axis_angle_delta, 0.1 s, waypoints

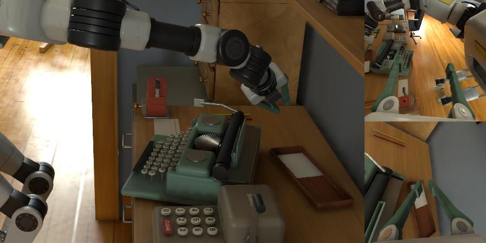R 830 -300 179, 47 63 -62, 78 4 63, 16. L 423 -13 408, -22 -84 -50, -96 29 -5, 124. Camera 462 -1666 750, 8 91 -41, 100 -7 3

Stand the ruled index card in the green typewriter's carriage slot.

right position: -5.8 3.4 7.0; rotation: 0.45 0.64 -0.62 9.3
left position: 0.0 0.0 0.0
